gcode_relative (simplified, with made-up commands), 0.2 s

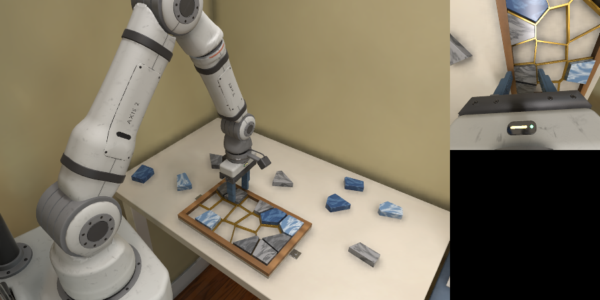R 489 62 41, 0 0 -100, -97 -23 0, 54. Camera -22 -525 729, 51 64 -57, 77 -64 -3

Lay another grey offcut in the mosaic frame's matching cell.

G91 G1 X14.8 Y-0.9 Z8.7 A0.0 B-0.1 C3.8 S71.5
